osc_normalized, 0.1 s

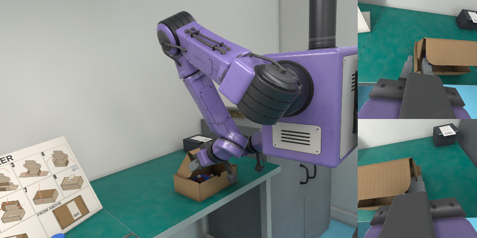R 436 -108 112, 90 -4 -44, -3 -100 1, 2. L 415 101 139, 82 -13 -56, -18 -98 -4, 26. Base. Camera -206 752 504, 71 -67 -21, -70 -71 -9

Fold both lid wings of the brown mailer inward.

[0.000, 0.000, 0.000, 0.000, 0.000, 0.000, 1.00, 0.028, 0.050, 0.024, 0.017, 0.138, -0.129, 0.41, 0.000, 0.000, 0.000]
